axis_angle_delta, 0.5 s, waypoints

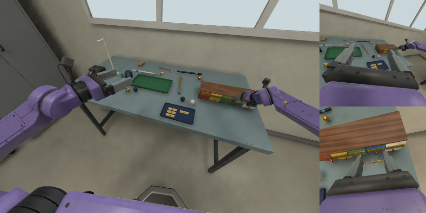R 671 -449 118, 69 -15 -71, -21 -98 1, 59. L 470 204 348, 81 -59 -7, -58 -81 5, 94. Base. Camera 129 10 572, 68 8 -73, 12 -99 0

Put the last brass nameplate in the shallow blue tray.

right position: -4.4 20.7 -2.4; rotation: 0.22 0.98 -0.01 16.7; gripper: 5.2
left position: 0.0 0.0 0.0
base: 0.0 0.0 0.0
